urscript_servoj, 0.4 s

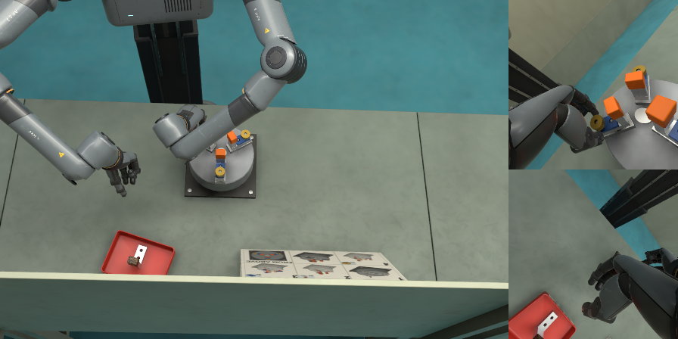R joints 75 65 -93 95 -74 59 48, 509 -150 207, 52 8 -85, -83 27 -48, 33, tips 16 22 123, 26 72 125, 6 72 124, -13 41 66. L joints 80 32 -106 89 -69 84 38, 341 56 150, 0 1 -100, 88 -47 -1, 16, tips 16 -25 123, 26 -69 125, 6 -45 63, -14 -43 56. Torso joints 881. Camera 1108 42 1641, -38 10 -92, 15 99 5
servoj([1.3047, 1.1363, -1.6244, 1.6662, -1.2934, 1.0329, 0.8408]) # right
rq_move(167) # right
set_thumb([0.016, 0.022, 0.123]) # right
set_index([0.026, 0.072, 0.125]) # right
set_middle([0.006, 0.072, 0.124]) # right
set_ring([-0.013, 0.041, 0.066]) # right
servoj([1.3955, 0.5590, -1.8419, 1.5486, -1.2060, 1.4635, 0.6571]) # left
rq_move(212) # left
set_thumb([0.016, -0.025, 0.123]) # left
set_index([0.026, -0.069, 0.125]) # left
set_middle([0.006, -0.045, 0.063]) # left
set_ring([-0.014, -0.043, 0.056]) # left
set_torso([0.881])

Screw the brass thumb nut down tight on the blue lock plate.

servoj([1.3021, 1.1364, -1.6251, 1.6641, -1.2934, 1.0311, 0.8379]) # right
set_index([0.025, 0.072, 0.124]) # right
servoj([1.2930, 0.7423, -1.7921, 1.5970, -1.0543, 1.2312, 1.0292]) # left
rq_move(206) # left
set_thumb([0.016, -0.023, 0.123]) # left
set_index([0.026, -0.070, 0.125]) # left
set_middle([0.006, -0.044, 0.068]) # left
set_ring([-0.014, -0.042, 0.061]) # left
set_torso([0.882])
